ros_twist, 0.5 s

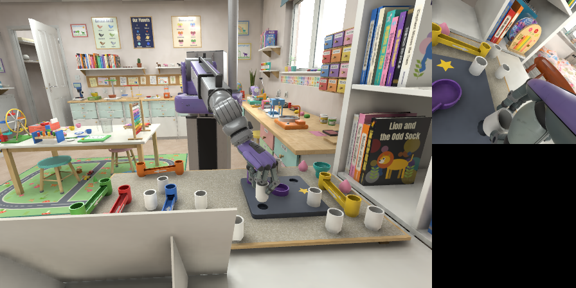R 673 337 108, 0 0 -100, 50 87 0, 30, tips 15 24 122, 24 69 123, 6 69 123, -8 28 65, -17 31 57. Base. Camera 1247 318 415, -94 -18 -30, -18 98 -2

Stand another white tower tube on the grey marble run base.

twist: {linear: {x: 0.000, y: 0.005, z: -0.017}, angular: {x: 0.00, y: 0.00, z: 0.00}}
gripper: {position: 0.015}
thumb: {thumb_x: 0.001, thumb_y: 0.001, thumb_z: 0.000}
index: {index_x: 0.000, index_y: -0.002, index_z: 0.000}
middle: {middle_x: 0.000, middle_y: 0.000, middle_z: 0.000}
ring: {ring_x: 0.000, ring_y: 0.001, ring_z: -0.002}
little: {little_x: 0.000, little_y: 0.000, little_z: 0.000}
cmd_vel: {linear: {x: 0.000, y: 0.000}, angular: {z: 0.000}}
